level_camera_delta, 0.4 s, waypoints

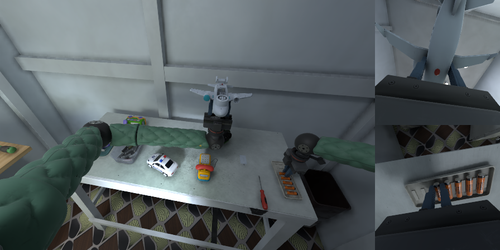R 488 663 429, 0 100 0, -11 0 -99, 14. L 120 287 489, 0 -100 0, -99 0 16, 51. Base. Head 9 39. Camera 684, 0 64 77, 100 0 0

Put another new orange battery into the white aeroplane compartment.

R467351505500529500497 L500499500500500500490 B500500500
